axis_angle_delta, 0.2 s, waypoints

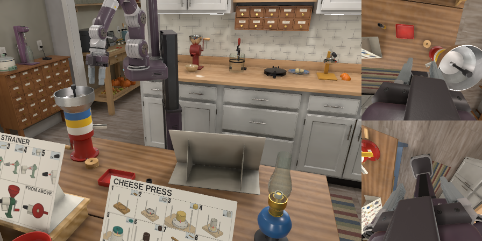R 281 -36 1226, 0 0 -100, 0 -100 0, 94. L 279 485 1227, 14 20 -97, 83 -56 0, 47. Base. Camera 110 1822 1588, -16 -90 -40, -98 18 -1

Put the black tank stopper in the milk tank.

done
